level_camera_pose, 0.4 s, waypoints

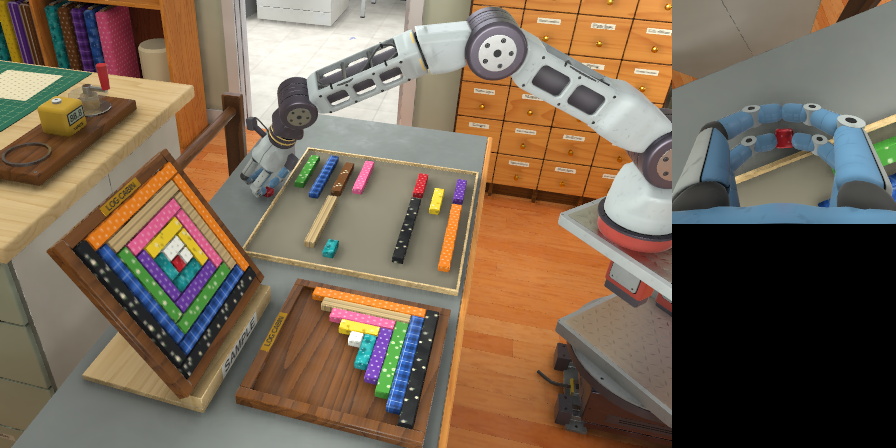R -156 738 1194, -36 90 26, 58 0 81, 0, tips 18 -8 130, 18 5 130, -18 16 130, -18 -16 130. Base. Camera 758, 1 58 82, 100 -2 0
R461685549464590526558500581000t500500500i500500500m500500500r500500500 B500500500

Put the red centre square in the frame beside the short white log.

R463675543t500502499i500495499m500495499r500504499
